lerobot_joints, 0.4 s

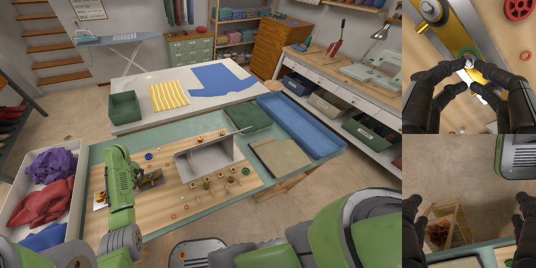R joints 85 -48 83 75 125 142 -50, 106 -497 159, 0 0 -100, 0 100 0, 126, tips 18 -74 147, 18 74 147, -18 74 147, -18 -74 147. L joints 14 -15 49 71 131 133 -82, 454 293 86, 0 0 -100, 95 -31 0, 11, tips 18 14 147, 18 -13 147, -18 -9 145, -18 9 145. Torso joints 805. Base. Camera 108 -8 828, 64 -7 -76, -10 -99 0
{"right_j1.pos": 85.1, "right_j2.pos": -47.9, "right_j3.pos": 82.6, "right_j4.pos": 75.1, "right_j5.pos": 124.7, "right_j6.pos": 141.8, "right_j7.pos": -50.4, "right_grip.pos": 100, "right_thumb_x.pos": 18.4, "right_thumb_y.pos": -73.8, "right_thumb_z.pos": 146.7, "right_index_x.pos": 18.4, "right_index_y.pos": 73.7, "right_index_z.pos": 146.7, "right_middle_x.pos": -18.4, "right_middle_y.pos": 73.7, "right_middle_z.pos": 146.7, "right_ring_x.pos": -18.4, "right_ring_y.pos": -73.7, "right_ring_z.pos": 146.7, "left_j1.pos": 14.4, "left_j2.pos": -15.0, "left_j3.pos": 49.2, "left_j4.pos": 71.3, "left_j5.pos": 130.7, "left_j6.pos": 133.4, "left_j7.pos": -82.0, "left_grip.pos": 9, "left_thumb_x.pos": 18.4, "left_thumb_y.pos": 13.6, "left_thumb_z.pos": 146.6, "left_index_x.pos": 18.4, "left_index_y.pos": -13.5, "left_index_z.pos": 146.6, "left_middle_x.pos": -18.4, "left_middle_y.pos": -9.3, "left_middle_z.pos": 145.2, "left_ring_x.pos": -18.4, "left_ring_y.pos": 9.3, "left_ring_z.pos": 145.2, "t1.pos": 805.1, "forward.pos": 0.0, "left.pos": 0.0, "turn_left.pos": 0.0}

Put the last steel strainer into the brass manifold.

{"right_j1.pos": 85.1, "right_j2.pos": -47.9, "right_j3.pos": 82.6, "right_j4.pos": 75.1, "right_j5.pos": 124.7, "right_j6.pos": 141.8, "right_j7.pos": -50.4, "right_grip.pos": 100, "right_thumb_x.pos": 18.4, "right_thumb_y.pos": -73.8, "right_thumb_z.pos": 146.7, "right_index_x.pos": 18.4, "right_index_y.pos": 73.6, "right_index_z.pos": 146.7, "right_middle_x.pos": -18.4, "right_middle_y.pos": 73.6, "right_middle_z.pos": 146.7, "right_ring_x.pos": -18.4, "right_ring_y.pos": -73.6, "right_ring_z.pos": 146.7, "left_j1.pos": 14.4, "left_j2.pos": -15.0, "left_j3.pos": 49.1, "left_j4.pos": 71.3, "left_j5.pos": 130.9, "left_j6.pos": 133.3, "left_j7.pos": -82.0, "left_grip.pos": 21, "left_thumb_x.pos": 18.4, "left_thumb_y.pos": 20.5, "left_thumb_z.pos": 147.0, "left_index_x.pos": 18.4, "left_index_y.pos": -21.0, "left_index_z.pos": 147.0, "left_middle_x.pos": -18.4, "left_middle_y.pos": -20.4, "left_middle_z.pos": 146.6, "left_ring_x.pos": -18.4, "left_ring_y.pos": 20.3, "left_ring_z.pos": 146.6, "t1.pos": 805.1, "forward.pos": 0.2, "left.pos": -0.1, "turn_left.pos": 0.0}
